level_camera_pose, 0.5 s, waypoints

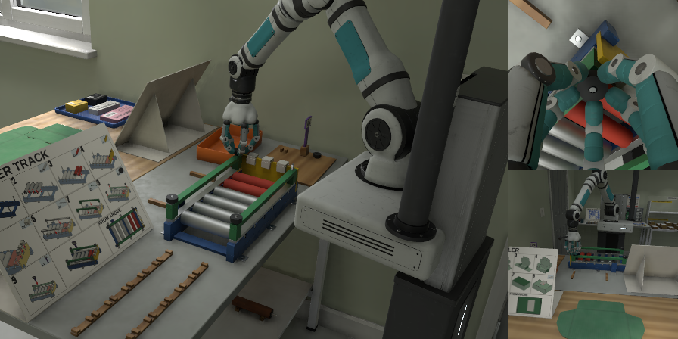R -3 633 1507, 0 100 0, 78 0 -63, 27, tips 0 -21 147, 19 -7 146, 11 18 146, -12 18 147, -20 -7 147. Base. Camera 756, 3 42 91, 100 -7 0
R499658627500600500578500437027t500500500i500500500m500500500r500500500l500500500 B500500500

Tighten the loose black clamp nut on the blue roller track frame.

R499658627500600500600500506037t500495499i505499501m505504500r497503499l494499499
